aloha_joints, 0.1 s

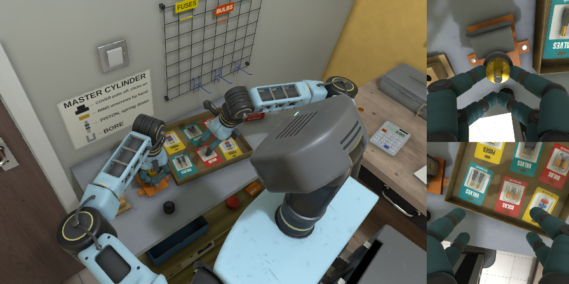R joints 75 67 -74 133 -108 87 -29, 421 -212 157, 29 2 -96, 6 -100 0, 78, tips 18 -47 131, 19 47 131, -19 47 131, -19 -47 131. L joints 75 10 -81 78 -106 93 -46, 484 -13 87, 0 0 -100, -39 -92 0, 22, tips 19 19 130, 19 -19 131, -19 -5 126, -19 5 126. Torso joints 700. Base. Camera 6 301 933, 41 -50 -76, -71 -70 8
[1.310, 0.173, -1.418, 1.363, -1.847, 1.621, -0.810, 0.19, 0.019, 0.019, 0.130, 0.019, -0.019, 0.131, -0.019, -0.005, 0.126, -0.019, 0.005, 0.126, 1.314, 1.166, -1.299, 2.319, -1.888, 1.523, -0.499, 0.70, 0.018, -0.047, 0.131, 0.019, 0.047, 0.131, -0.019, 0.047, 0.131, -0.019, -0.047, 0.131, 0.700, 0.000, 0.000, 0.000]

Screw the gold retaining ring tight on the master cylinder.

[1.318, 0.173, -1.425, 1.357, -1.839, 1.617, -0.919, 0.06, 0.018, -0.010, 0.115, 0.019, 0.024, 0.102, -0.019, 0.023, 0.105, -0.019, -0.023, 0.105, 1.314, 1.166, -1.299, 2.319, -1.888, 1.523, -0.499, 0.70, 0.018, -0.048, 0.131, 0.019, 0.047, 0.131, -0.019, 0.047, 0.131, -0.019, -0.047, 0.131, 0.700, 0.000, 0.000, 0.000]
